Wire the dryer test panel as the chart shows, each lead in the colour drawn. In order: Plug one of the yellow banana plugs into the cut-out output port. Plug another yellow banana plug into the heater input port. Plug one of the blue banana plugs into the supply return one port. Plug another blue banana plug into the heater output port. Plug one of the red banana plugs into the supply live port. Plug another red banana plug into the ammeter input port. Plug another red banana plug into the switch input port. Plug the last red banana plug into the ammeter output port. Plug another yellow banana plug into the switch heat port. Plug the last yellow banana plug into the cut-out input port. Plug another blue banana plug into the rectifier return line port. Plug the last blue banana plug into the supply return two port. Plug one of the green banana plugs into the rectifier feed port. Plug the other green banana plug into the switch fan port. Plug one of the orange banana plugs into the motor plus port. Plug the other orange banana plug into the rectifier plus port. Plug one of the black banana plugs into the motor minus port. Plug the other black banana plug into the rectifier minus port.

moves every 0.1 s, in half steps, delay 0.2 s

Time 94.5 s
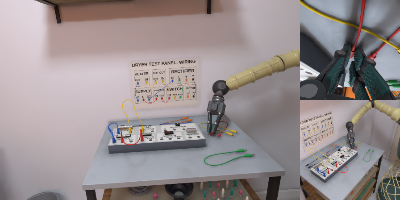C517 R573615479469584455582500442010e704527501

R500456497
R498446499
R497452500
R497466500
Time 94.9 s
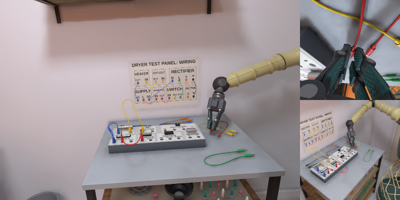C517 R573607478468584456582500442010e706525500

R500480500
hold
hold
hold
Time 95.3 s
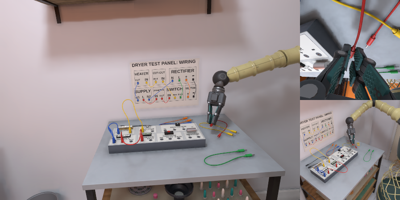C517 R573603479468584455582500442010e707524499

R503482505507500495500
R511462512516502490500
R519434521525504482500
R527416530533506475500
R531404535540506470500
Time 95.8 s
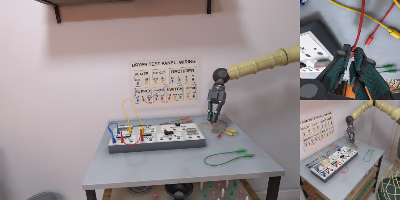C517 R575597481472588462581500441010e708520498

R532400536542506467500
R531396538542506464500
R529396537542506464500e460420488
R529398534540506463500
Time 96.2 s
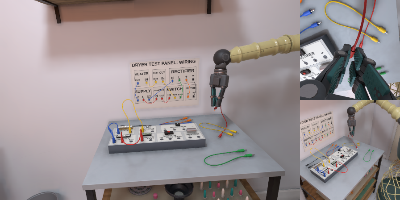C517 R582577489491599490578501438010e706505495

R526400529539508465500
R517400517539510465500
R507402503539512465500
R496406489533512465500
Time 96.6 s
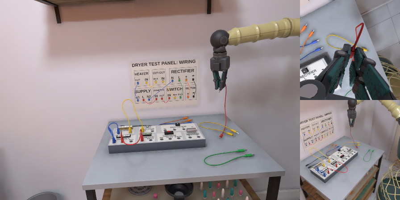C517 R588555496516597518575501433010e697487492

R490416484528512469500e416382447
R490436484522510476500e432398447
R491454485515508484500e451424452
R490468490512506489500e455434453
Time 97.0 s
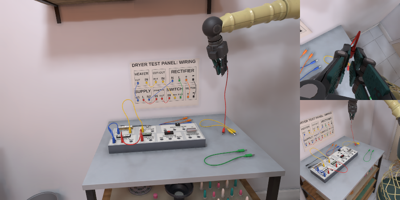C517 R587537494539584537569500427010e682465482

R486466489510508488500e453442457
R472450474514514483500
R458438460516520480500
R441440449512526482500
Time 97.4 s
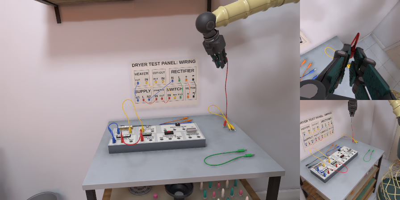C517 R585529491549577541564500423010e670452473

R427454441509532486500
R416472439502538494500
R405486436497542503500
R401494435497542510500
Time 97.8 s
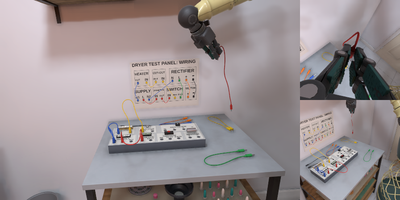C517 R571517480566567535546500411010e645443462

R399500434497542510500
R398500432497544513500
R396502431499544514500
R400500429499544514500
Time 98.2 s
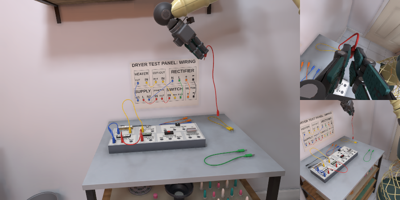C517 R549516465569571511516500401010e623442454

R405500430500542513500e434512477
R407506437500546513500e441520490
R409522447500548513500e445522491
R422548463501550511500e456526500
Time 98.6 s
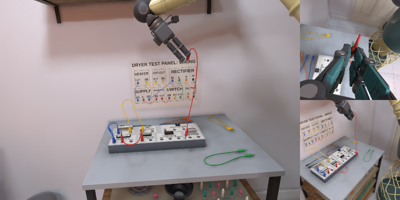C517 R527516450563577490484501401010e607445449

R439574476504552508500e476546542
R460600501502550507500e497580596
R477616522499548504500e515606628
R486624530497546503500e525624634
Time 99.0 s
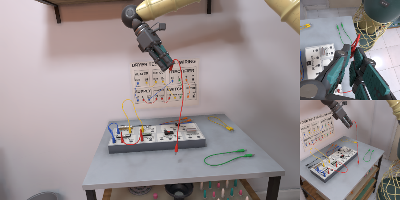C517 R511528442551581471449501414010e600455456

R490622528500544503500e529620616
R494620526500544503500e533614599
R496618527500544503500e535610587
R495618532500542503500e531594566
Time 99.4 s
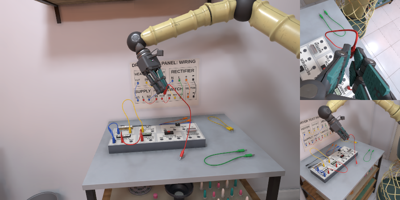C517 R508554448538582457424501435010e604480481

R492614532500538503500
R489610530502534501500
R487604526502528501500e512574536
R493590518502520501500e513574534
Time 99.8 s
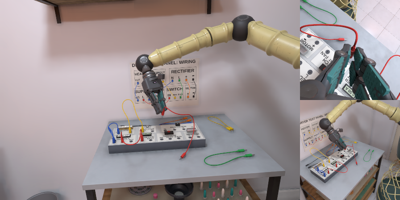C517 R506579454523582447408500460010e607497491

R501576508500512503500
R505552497500506503500
R505534491
R502516494
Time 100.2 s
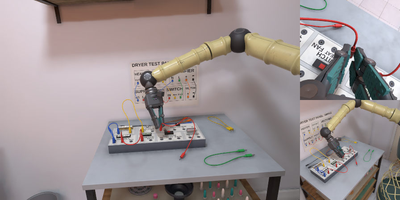C517 R505597457516582445404500472010e608509496

hold
hold
hold
hold
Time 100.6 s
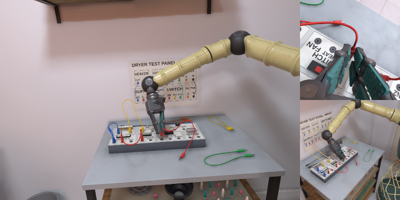C517 R505600456515582445404500472010e608509496

R502500501
hold
hold
hold
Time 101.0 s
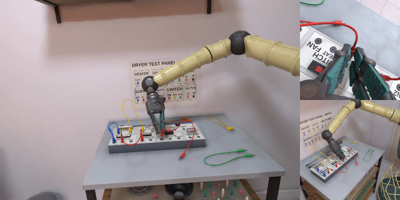C517 R505600456515582445404500472010e609509496

R503506497
R504512495
R504512495
R501506496
R501504496
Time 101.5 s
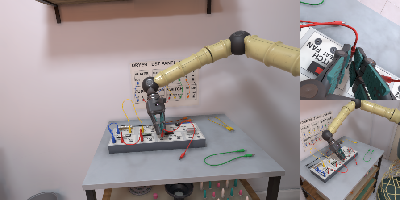C517 R506601455516582445404500472010e609510496

R501504496
R501506498
R500508500
hold
